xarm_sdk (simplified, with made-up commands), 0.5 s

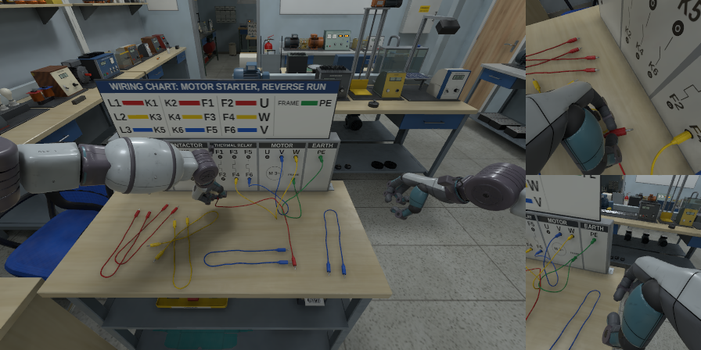R 642 -391 1019, 3 42 -91, 100 -8 0, 12, tips 24 35 133, 26 81 135, 8 54 93. L 818 178 883, 29 -51 -81, -8 -86 51, 0, tips 23 -42 133, 29 -67 136, 8 -56 78. Base. Head 0 38. Camera 160 0 1521, 79 0 -62, 0 -100 0
right.set_servo_cartesian([641.6, -391.3, 1019.4, -179.8, -25.0, 85.3])
right.set_gripper_position(87)
right.move_thumb(24.2, 34.9, 133.1)
right.move_index(25.8, 81.2, 135.3)
right.move_middle(8.0, 53.8, 92.8)
left.set_servo_cartesian([818.5, 178.0, 882.9, 148.0, -16.9, 5.2])
left.set_gripper_position(0)
left.move_thumb(23.5, -42.3, 133.3)
left.move_index(29.3, -67.1, 135.6)
left.move_middle(8.4, -56.0, 78.1)
base.move(0.0, 0.0, 0.0)
head.move(0.0, 38.0)

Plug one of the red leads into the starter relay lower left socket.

right.set_servo_cartesian([641.5, -391.7, 1017.9, -179.7, -25.1, 85.3])
right.set_gripper_position(91)
right.move_thumb(24.2, 34.8, 133.1)
right.move_index(26.0, 81.1, 135.5)
right.move_middle(8.0, 53.9, 93.0)
left.set_servo_cartesian([894.4, 177.1, 869.2, 146.3, -16.8, 15.8])
left.set_gripper_position(1)
left.move_thumb(26.5, -59.3, 124.6)
left.move_index(30.4, -50.7, 125.3)
left.move_middle(8.4, -56.0, 78.0)
base.move(-0.1, 0.0, 0.0)
